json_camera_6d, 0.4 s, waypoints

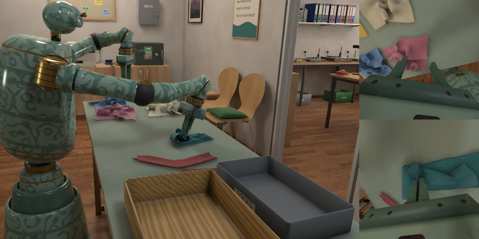R 21 53 1362, -33 93 13, 82 22 53, 4. L -270 -208 1638, -2 96 28, -20 27 -94, 60. Base. Camera 469, 2 -96 -28
{"right": {"position": [0.021, 0.053, 1.362], "rotation": [-0.469, -0.280, 0.838, 0.819, 0.218, 0.531], "gripper": 0.004}, "left": {"position": [-0.270, -0.208, 1.638], "rotation": [0.981, 0.073, -0.182, -0.195, 0.273, -0.942], "gripper": 0.060}, "base": [0.000, 0.000, 0.000]}

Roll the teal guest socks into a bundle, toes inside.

{"right": {"position": [0.024, 0.057, 1.365], "rotation": [-0.484, -0.276, 0.830, 0.811, 0.215, 0.544], "gripper": 0.003}, "left": {"position": [-0.270, -0.208, 1.638], "rotation": [0.981, 0.073, -0.182, -0.195, 0.273, -0.942], "gripper": 0.060}, "base": [0.000, 0.000, 0.000]}
